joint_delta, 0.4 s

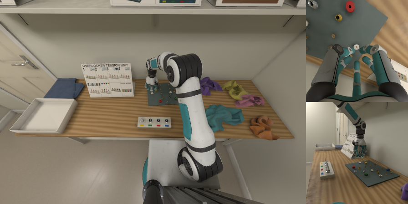R joints -22 42 84 0 54 -49, 634 228 91, 0 0 -100, 33 94 0, 31, tips 0 -23 147, 23 -7 147, 14 19 146, -14 19 146, -23 -7 147. Torso joints 668. Camera 15 192 782, 56 3 -83, 5 -100 0

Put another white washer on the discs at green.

R501506496499495500501i499500499m500500500r500500500l500500500
